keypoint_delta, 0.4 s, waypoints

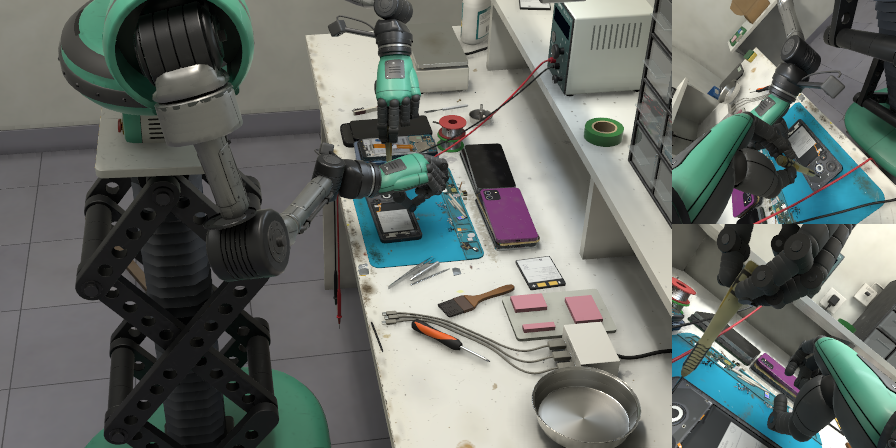R 161 1073 1592, 58 79 19, 75 -62 25, 15, tips 17 26 106, 17 68 108, 7 44 74, -10 40 66, -21 39 59. L 83 995 1675, 3 100 -4, 1 4 100, 6, tips 15 -36 124, 23 -57 125, 6 -57 125, -10 -41 61, -21 -40 55. Base. Camera 1888, -1 58 81, 100 1 0

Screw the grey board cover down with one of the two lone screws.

R500500500497503499503497501t500499500i500500500m500500500r500500500l500500500 L503506499508499490486500510t501492498i499505499m500502499r500499498l500498497 B500500500
